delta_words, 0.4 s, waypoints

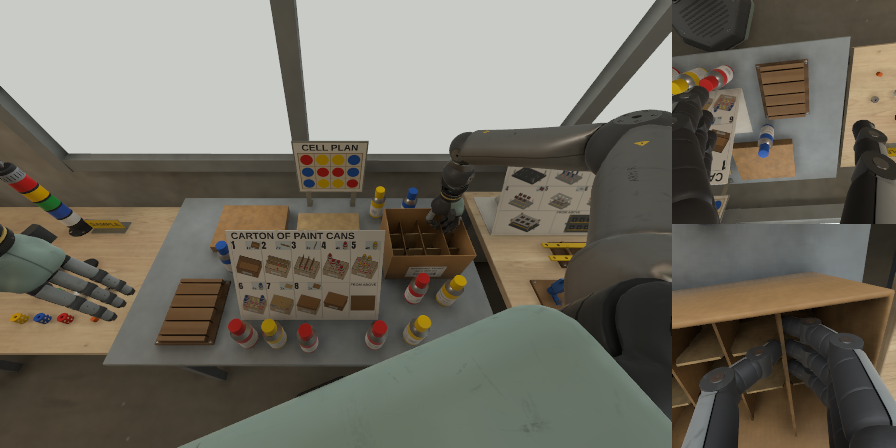R 350 680 515, 11 99 0, 99 -11 -3, 0, tips 0 -9 144, 23 6 147, 0 6 146, -23 8 146. L -450 426 173, 0 100 -1, -98 1 18, 126, tips 0 76 145, 23 -74 147, 0 -74 147, -23 -74 147. Base. Camera 801, 0 79 61, 100 0 0

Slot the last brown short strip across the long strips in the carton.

R down 25 tipaway 0t500511494i500494498m500492496r500495498 B500500500
